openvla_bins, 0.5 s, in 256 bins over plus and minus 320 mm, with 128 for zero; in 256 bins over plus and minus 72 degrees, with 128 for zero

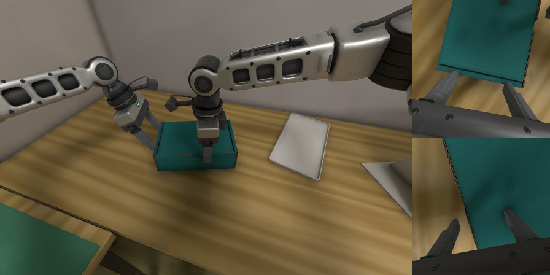R 1 25 471, -1 69 73, -5 -73 68, 78. L -160 -8 506, 38 66 64, 5 68 -73, 80. Base. Head -4 43. Camera 1242, 0 -73 -68

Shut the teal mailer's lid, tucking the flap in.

129 122 123 129 127 128 181 128 125 126 128 128 128 186 128 128 128 128 128
